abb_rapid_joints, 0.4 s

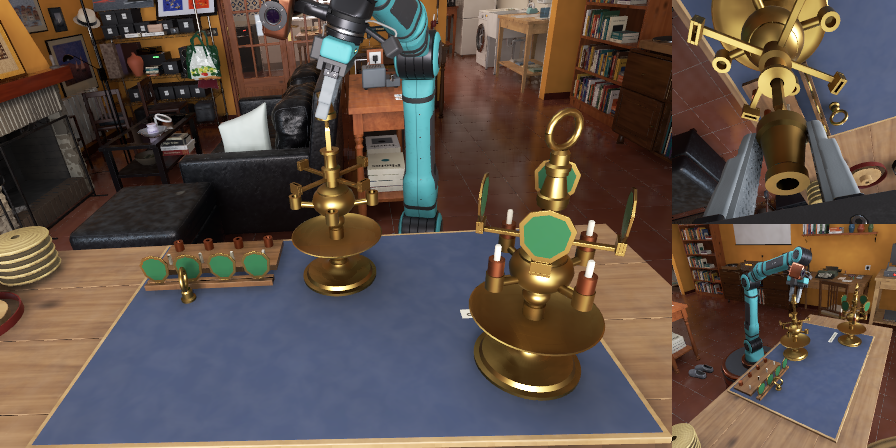R joints 2 5 68 -20 103 76, 679 -100 1216, 4 -34 -94, 99 11 0, 35. Base. Camera 1421 155 1405, -83 -28 -47, -28 96 -8
MoveAbsJ [2.3,4.8,68.5,-20.2,102.6,76.1], vmax, fine, tool0;
g_MoveTo 34.7;
Set_base [0.0,0.0,0.0];

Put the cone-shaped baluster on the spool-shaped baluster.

MoveAbsJ [2.2,3.5,74.0,-19.9,98.6,77.6], vmax, fine, tool0;
g_MoveTo 24.6;
